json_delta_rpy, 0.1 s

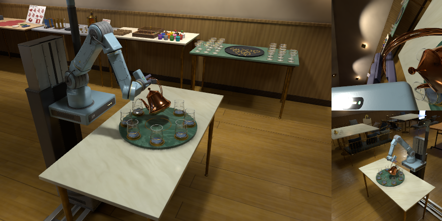R 508 102 276, 16 99 6, 57 -4 -82, 11. Base. Camera 1141 -1176 827, -34 81 -47, 92 39 0

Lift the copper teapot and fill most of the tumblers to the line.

{"arm": {"position": {"x": 0.3, "y": -0.1, "z": -0.2}, "rotation": {"roll": 0.0, "pitch": -0.4, "yaw": 0.0}, "grip": 0.00}}
